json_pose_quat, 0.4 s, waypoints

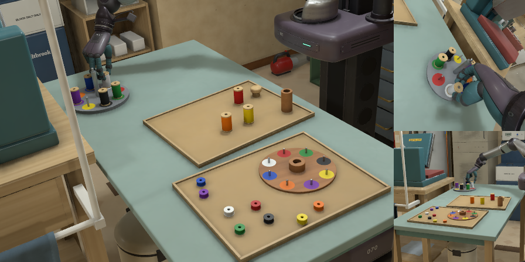R 625 -370 839, 0 1 -100, 83 56 0, 23, tips 15 27 125, 24 65 125, 6 65 125, -10 43 55, -22 42 51. Base. Camera 1058 1156 1501, -38 -77 -51, -87 49 -10
{"arm": {"position": [0.625, -0.370, 0.839], "rotation": [0.002, -0.467, -0.884, -0.003], "gripper": 0.023, "thumb": [0.015, 0.027, 0.125], "index": [0.024, 0.065, 0.125], "middle": [0.006, 0.065, 0.125], "ring": [-0.010, 0.043, 0.055], "little": [-0.022, 0.042, 0.051]}, "base": [0.000, 0.000, 0.000]}

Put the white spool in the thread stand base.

{"arm": {"position": [0.617, -0.360, 0.869], "rotation": [0.003, -0.457, -0.890, 0.000], "gripper": 0.037, "thumb": [0.015, 0.021, 0.124], "index": [0.024, 0.072, 0.125], "middle": [0.006, 0.072, 0.125], "ring": [-0.010, 0.041, 0.060], "little": [-0.021, 0.040, 0.054]}}
